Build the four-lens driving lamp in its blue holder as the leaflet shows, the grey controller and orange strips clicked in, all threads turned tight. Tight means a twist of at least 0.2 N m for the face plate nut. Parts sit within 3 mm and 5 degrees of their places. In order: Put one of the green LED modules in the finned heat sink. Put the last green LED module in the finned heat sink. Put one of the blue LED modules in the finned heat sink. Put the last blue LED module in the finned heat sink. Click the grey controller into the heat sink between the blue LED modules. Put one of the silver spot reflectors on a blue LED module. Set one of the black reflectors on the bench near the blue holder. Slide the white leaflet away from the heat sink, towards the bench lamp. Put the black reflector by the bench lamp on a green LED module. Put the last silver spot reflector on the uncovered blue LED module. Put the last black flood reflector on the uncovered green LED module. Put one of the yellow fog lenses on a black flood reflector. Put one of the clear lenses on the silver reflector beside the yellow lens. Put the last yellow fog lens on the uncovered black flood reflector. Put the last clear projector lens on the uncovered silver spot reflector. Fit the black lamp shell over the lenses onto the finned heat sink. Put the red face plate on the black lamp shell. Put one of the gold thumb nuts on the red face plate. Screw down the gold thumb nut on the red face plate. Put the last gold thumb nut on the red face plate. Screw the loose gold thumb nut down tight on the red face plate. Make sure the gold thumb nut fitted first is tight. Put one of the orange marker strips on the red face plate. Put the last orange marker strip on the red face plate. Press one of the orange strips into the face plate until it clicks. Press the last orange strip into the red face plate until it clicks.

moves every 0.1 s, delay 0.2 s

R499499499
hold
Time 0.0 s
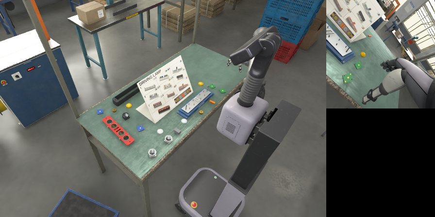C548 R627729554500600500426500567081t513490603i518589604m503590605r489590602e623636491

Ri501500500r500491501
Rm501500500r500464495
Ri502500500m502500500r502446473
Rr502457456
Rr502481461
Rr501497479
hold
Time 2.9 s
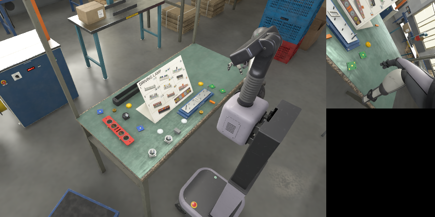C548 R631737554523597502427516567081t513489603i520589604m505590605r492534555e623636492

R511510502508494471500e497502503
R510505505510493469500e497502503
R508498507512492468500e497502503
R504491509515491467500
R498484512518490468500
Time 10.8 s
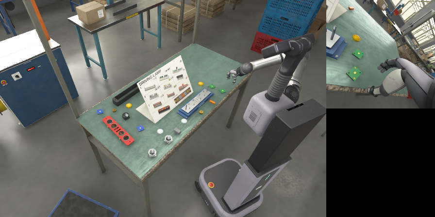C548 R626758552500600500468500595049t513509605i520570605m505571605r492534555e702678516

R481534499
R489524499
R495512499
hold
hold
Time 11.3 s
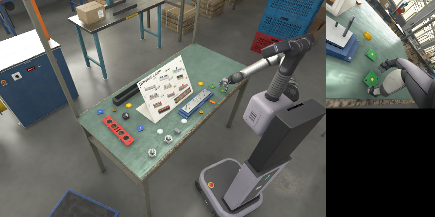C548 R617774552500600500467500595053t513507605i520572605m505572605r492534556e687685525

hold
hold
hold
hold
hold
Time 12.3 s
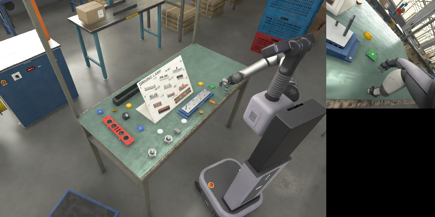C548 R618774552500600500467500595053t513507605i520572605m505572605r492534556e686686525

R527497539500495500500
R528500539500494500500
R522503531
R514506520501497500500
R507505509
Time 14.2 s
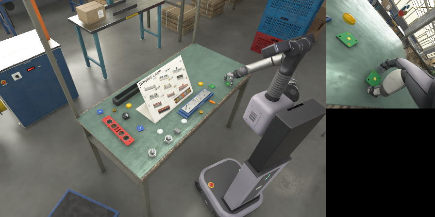C548 R632778572500600500460500591053t513507605i520572605m505572605r492534556e694687523

R499503499
hold
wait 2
R500500499t500504500i500496500m500496500
Rt500505500i500495500m500495500
hold
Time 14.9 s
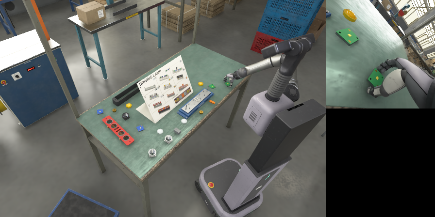C548 R632780572500600501460499591053t512507605i520572605m505572605r492534556e694689524

Rt500505500i500495500m500495500
R500500499i500495500m500495500
Ri500495500m500495500
Rt500505500i500495500m500495500
Ri500494500m500495500
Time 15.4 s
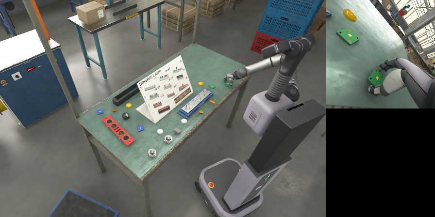C548 R632780572500600500459500591042t512510605i520565605m505565605r492534556e694689524

Rt500505500i500494500m500495500
Rt500501500i500499500m500499500
Rt501511499i499495499m500496499r500500498
Rt501520496i499491498m500492497
Rt502527494i498488497m500489496r500500497
Rt502525494
Rt502526493i498485496m499487495r500500498
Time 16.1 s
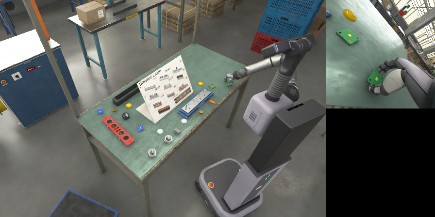C548 R632780572500600501459499591035t512513605i520561606m505561605r492534554e694689523

Rr500500498
Rr500500498
hold
R500499499m500487496r500500498
R500495499
R500488499
R499475500r500501498
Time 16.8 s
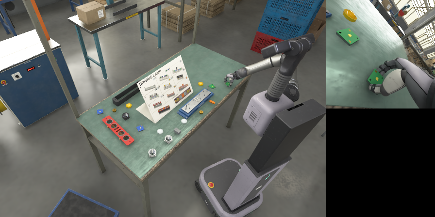C548 R632780572500600500459500591034t512514604i519560605m505560605r492534550e694689523

R499463499
R498452499
R497447497499501500500
R489449489499504500500r500501499
R480458478499508499500e496477491
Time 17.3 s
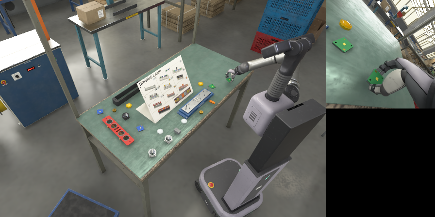C548 R632767572500600501460499591034t512513604i519560605m505560605r492535548e696682521

R469473468500510499500
R463487462500511499500
R458496460500508500500
R456499459
R455499460500499500500
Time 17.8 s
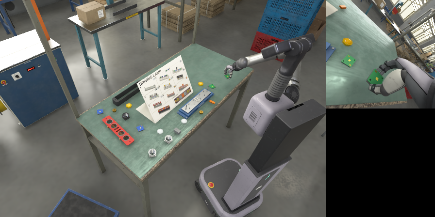C548 R622754561500600500471500596034t512513604i519560605m505560605r491536547e692673518

R455500461500495500500
R454500462500492500500e463497503
R453500463500490500500e463499502
R453499463500488500500e463501501
R453499463500488500500
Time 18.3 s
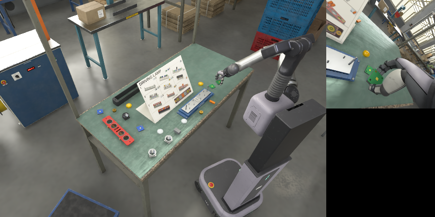C548 R602754545501600500467500595034t512513604i519560605m505560605r491536547e675669519

R453499463500487501500
R453500463499487501500
R453499464500487501500
R453499463500488500500
R453499463500488500500e462506491
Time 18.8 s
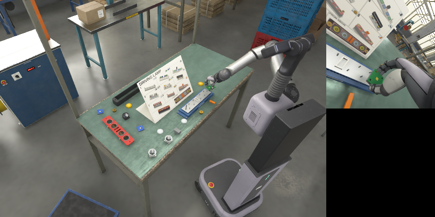C548 R582754529500600500450500587034t512513604i519560605m505560605r491536547e659669519

R453500463500488500500e463509490
R453500464500487501500
R454501464500487501500
R456505465500488501500
R461512468500490500500
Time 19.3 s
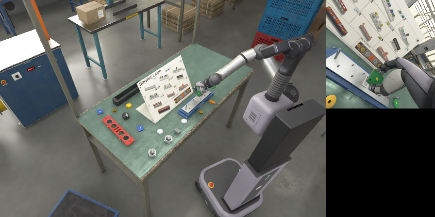C548 R561754514500600500435500576034t512513604i519560605m505560605r491536547e642671514

R472523477500493500500e472521491
R483530486500495501500
R493529494
R498522498501499501500
R500511499
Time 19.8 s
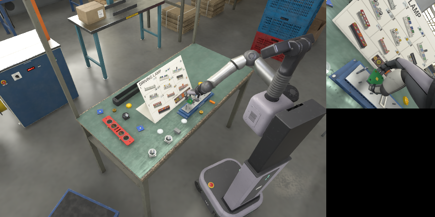C548 R548762503500600500426500568034t512513604i519560605m505560605r491536547e628678509

hold
Ri500486497r500501500
hold
hold
hold
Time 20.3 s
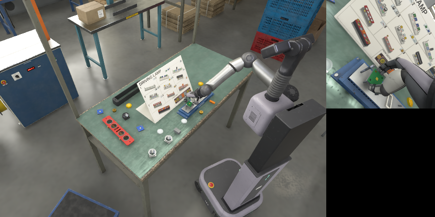C548 R548766503500600501426499567034t512513604i521560606m505560605r491536547e626681509

hold
R501500500
hold
hold
hold
hold
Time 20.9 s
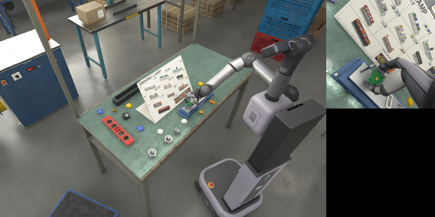C548 R548766503500600501426499567034t512513604i521560606m506560605r491537547e626681509

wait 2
R500500500500501500500
R501501500500502501500
R501503499
R501505499500502501500
R500506499
R500506500500501501500
Rt504526493i497486496
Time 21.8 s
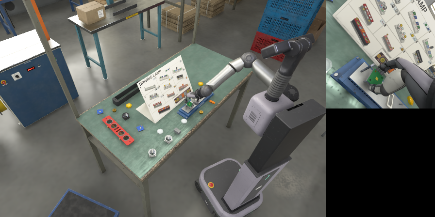C548 R548767503499600500428499569034t512513604i521560606m506560605r491537547e625682509

hold
hold
hold
R500503499
R500506499
R500508499
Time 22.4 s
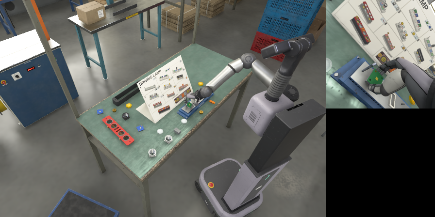C548 R548769503498600500428498570034t513513604i520560606m506560605r491537547e625683509

R500508499
hold
hold
hold
hold
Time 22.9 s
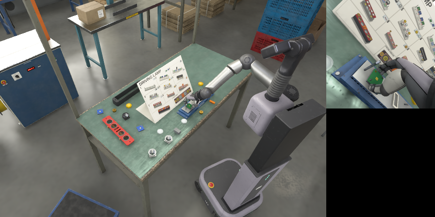C548 R548772503498600500428498569034t513513604i520560606m506560605r491537547e624685509

R500500499t501514498i499493498m499493498
Rt500499500i500499500m500499500
Rt500499500i500501500m500501500
Rt500498500i500503500m500503500
R501500499t500497500i500504500m500504500
Rt500493500i500509500m500509500r500499502
Rm500507500r500499504
Rt500499500m500506500r500499504
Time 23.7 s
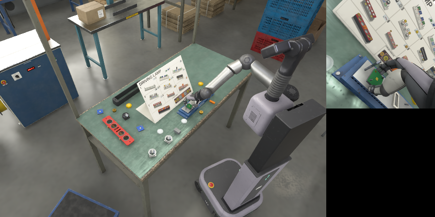C548 R548772503498600500428498569040t513511604i520563606m505563606r491537547e624685509

Rt500502500i500501500m500504500r500499505
Rt500503500m500501500r500499504
Rm500499500r500499504
Rr500499502
hold
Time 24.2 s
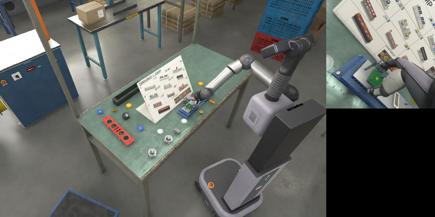C548 R548772503498600500428498570051t513507605i520570606m505572605r492535553e624685509

hold
R500493500
R500485500
R500471499500500499500
R501459500e513478501
R508452508500501498500
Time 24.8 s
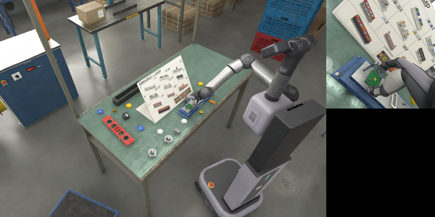C548 R548769503498600500428498570050t513508605i520570606m505570605r492534555e625684509

R516453519500503498500t500499500i500502500m500502500
R527467532500504499500
R536482541500505500500e540487518
R541494547500506500500t500499500
R542499549499506500500
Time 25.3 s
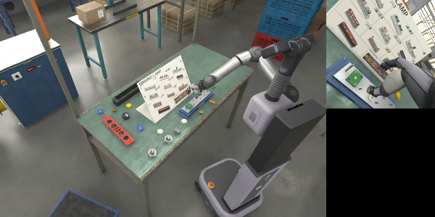C548 R554752511500600500430500572052t513507605i520572606m505572605r492534555e634673511

R542500549500506499500
R542500549500506499500
R542499549500506499500e541502513
R542500549500506500500
R542500549500506500500
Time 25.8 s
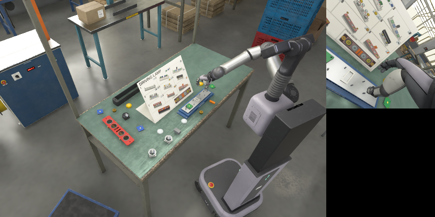C548 R572751532500600500437500578053t513507605i520572606m505572605r492534555e652671518

R542500549500506500500
R542500549500506500500
R540502547500506500500e531508504
R535512540501505499500e523513506
R527523531501504499500
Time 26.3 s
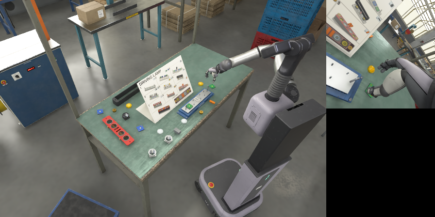C548 R591752554500600499444500583053t513507605i520572606m505572605r492534555e669672522

R516533518
R507538508
R501540501500501500500
R499539499
R499533499
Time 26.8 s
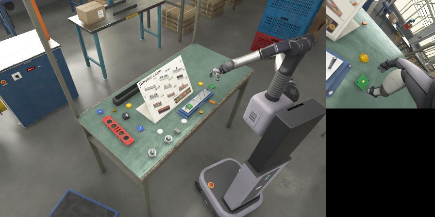C548 R600763564500600500448500585053t513507605i520572606m505572605r492534555e674679525

R500524499
R500513499
hold
hold
hold
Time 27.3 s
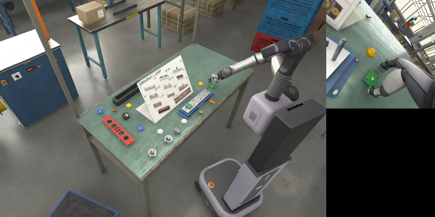C548 R600775564500600500448500586053t513507605i520572606m505572605r492534555e671687527

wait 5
R499504499501499500500
R499509500
R499514500501499501500
R500514500
R500509499
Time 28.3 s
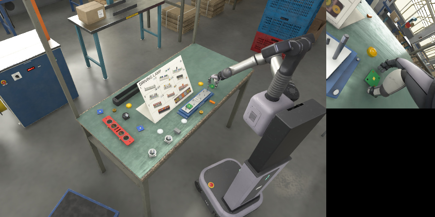C548 R600777565500600501448500585053t513507605i520572606m505572605r492534555e670688527

hold
hold
Rt500504500i500498500m500496500
Rt500505500i500497500m500495500
Ri500496500m500495500
Rt500505500i500497500m500495500
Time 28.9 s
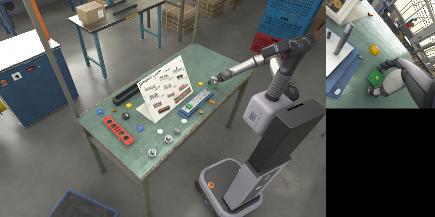C548 R600780565499600501448499585052t512507605i520572606m505572605r492534555e670690528

Ri500496500m500495500
Rt500504500i500495500m500495500
Rt500505500i500494500m500494500
Ri500494500m500494500
Rt500505500i500493500m500494500
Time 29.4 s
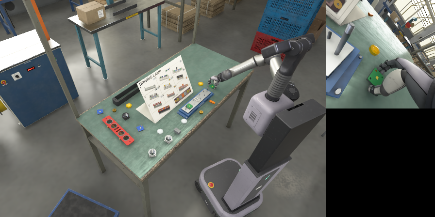C548 R600780564499600501448499585042t512510605i520566606m505565606r492534555e670690528

Rt500501499i500498499m500499499
Rt501510499i499495499m500495498r500500499
Rt502520496i499491497m500491496r500500497
Rt502527494i498488497m499488496
hold
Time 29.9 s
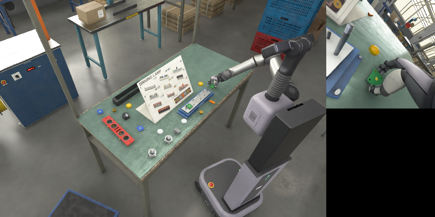C548 R600780565499600501448499585037t512511604i520561606m505561605r492534555e670690528

Ri499488497r500500498
Rm500489497r500500498
Rr500500498
hold
R499499500i498488497r500500498
